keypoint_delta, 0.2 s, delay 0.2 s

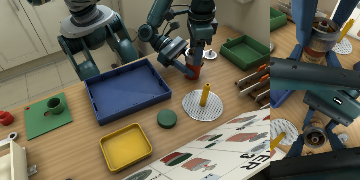R 151 405 489, 1 100 0, 1 0 100, 59. L 158 458 484, 71 30 -63, -66 0 -75, 50. Camera 496, -7 75 66, 100 10 0

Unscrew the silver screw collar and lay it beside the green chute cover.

R500500500552500536448501463 L500500500508500510492500491
